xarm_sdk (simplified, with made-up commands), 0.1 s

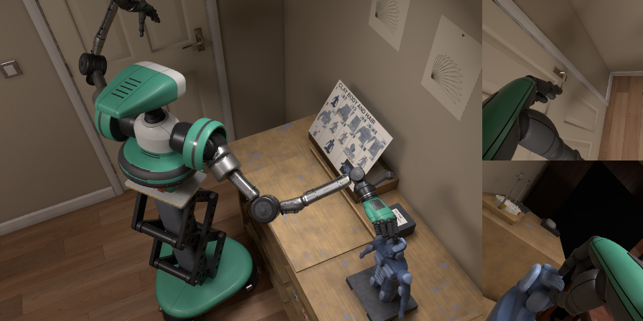R -4 -888 376, -39 -43 -81, -55 -60 58, 11, tips 15 28 125, 15 66 125, 6 43 73, -10 41 65, -22 39 59. L 431 305 629, 0 0 -100, -100 0 0, 96, tips 15 12 123, 21 -106 124, 4 -106 125, -13 -107 122, -28 -104 102. Base. Camera -851 -920 1633, 56 37 -74, 47 -88 -9
right.set_servo_cartesian([-3.6, -888.3, 376.0, 144.5, -0.4, -42.2])
right.set_gripper_position(100)
right.move_thumb(14.7, 28.2, 124.8)
right.move_index(15.0, 65.6, 125.3)
right.move_middle(6.3, 43.5, 73.5)
right.move_ring(-10.1, 40.7, 65.4)
right.move_little(-21.6, 39.3, 59.0)
left.set_servo_cartesian([431.2, 305.2, 628.9, 179.8, 0.0, -90.0])
left.set_gripper_position(850)
left.move_thumb(15.0, 12.0, 123.1)
left.move_index(21.1, -105.7, 124.2)
left.move_middle(4.0, -106.2, 125.3)
left.move_ring(-12.5, -106.9, 121.5)
left.move_little(-28.1, -104.4, 102.2)
base.move(0.0, 0.0, 0.0)

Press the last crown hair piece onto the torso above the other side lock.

right.set_servo_cartesian([1.5, -882.1, 387.7, 144.5, -0.5, -42.2])
right.set_gripper_position(98)
right.move_thumb(14.5, 27.7, 124.8)
right.move_index(14.8, 65.2, 125.2)
right.move_middle(6.3, 43.5, 74.5)
right.move_ring(-10.2, 40.8, 64.8)
right.move_little(-21.3, 39.3, 59.0)
left.set_servo_cartesian([431.4, 305.5, 628.8, 179.8, 0.0, -90.0])
base.move(0.0, 0.1, 0.0)
